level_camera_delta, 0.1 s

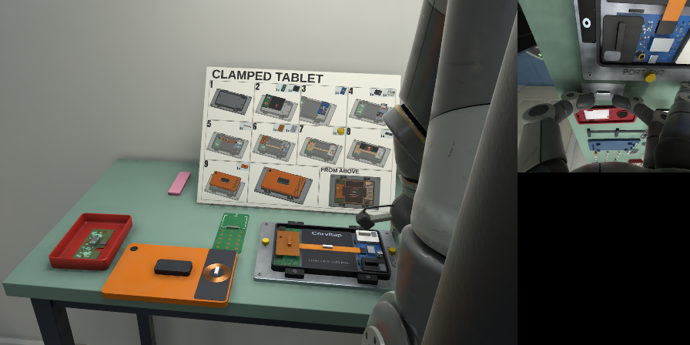R 294 465 533, 25 97 1, 11 -4 99, 26, tips 0 -26 158, 30 125 157, 0 23 161, -30 123 159. Base. Camera 476, 1 46 89, 100 -2 0

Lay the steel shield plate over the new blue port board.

R500500500500500500498t500502500i500500500m500498499r500502498 B500500500
